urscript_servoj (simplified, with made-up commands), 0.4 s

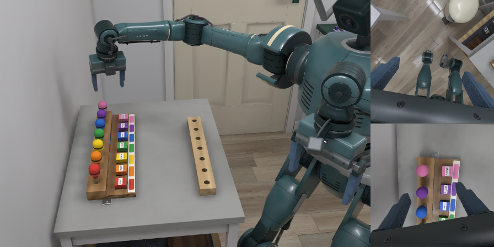R joints 89 81 -81 69 -107 98 -86, 390 -663 183, -6 -23 -97, -95 31 -2, 80. L joints 119 41 -93 109 -64 98 -111, 388 150 308, 0 0 -100, 0 -100 0, 110. Torso joints 369. Base. Camera 953 425 819, -53 -64 -55, -77 64 0
right: servoj([1.5619, 1.4208, -1.4211, 1.2109, -1.8653, 1.7078, -1.4955])
right: rq_move(70)
left: servoj([2.0806, 0.7238, -1.6210, 1.8994, -1.1139, 1.7171, -1.9403])
left: rq_move(0)
set_torso([0.369])
set_base([0.000, 0.000, 0.0000])

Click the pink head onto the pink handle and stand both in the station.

right: servoj([1.5673, 1.4764, -1.3718, 1.5716, -1.8057, 1.8555, -1.2127])
